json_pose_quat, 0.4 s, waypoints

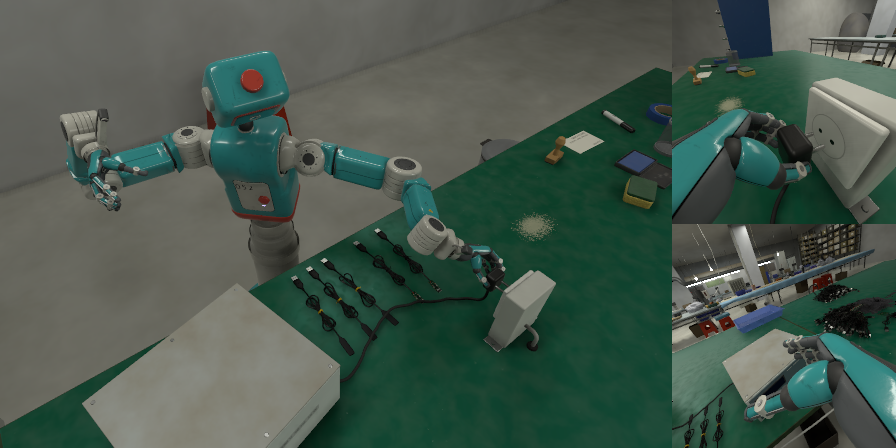R 389 -97 308, 12 92 -36, 99 -13 0, 63, tips 10 -8 81, 14 69 82, 3 70 83, -8 70 80, -19 69 68. L 322 564 94, 53 58 -62, 70 -71 -6, 31, tips 10 -9 82, 13 -50 83, 3 -50 83, -8 -50 80, -18 -46 72. Camera 895 327 760, -71 -10 -70, -14 99 0
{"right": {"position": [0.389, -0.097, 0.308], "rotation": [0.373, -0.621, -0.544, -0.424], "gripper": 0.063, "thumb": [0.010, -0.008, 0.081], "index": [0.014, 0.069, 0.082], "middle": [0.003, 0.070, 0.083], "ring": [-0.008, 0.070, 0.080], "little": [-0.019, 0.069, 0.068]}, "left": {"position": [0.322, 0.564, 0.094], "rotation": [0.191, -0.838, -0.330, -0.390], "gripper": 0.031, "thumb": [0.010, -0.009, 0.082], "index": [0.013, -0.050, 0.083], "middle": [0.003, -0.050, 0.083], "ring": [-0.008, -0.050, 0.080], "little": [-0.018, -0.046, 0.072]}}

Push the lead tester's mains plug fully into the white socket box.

{"left": {"position": [0.329, 0.571, 0.095], "rotation": [0.191, -0.838, -0.329, -0.392], "gripper": 0.016, "thumb": [0.011, -0.032, 0.076], "index": [0.013, -0.038, 0.080], "middle": [0.003, -0.044, 0.082], "ring": [-0.008, -0.045, 0.080]}}
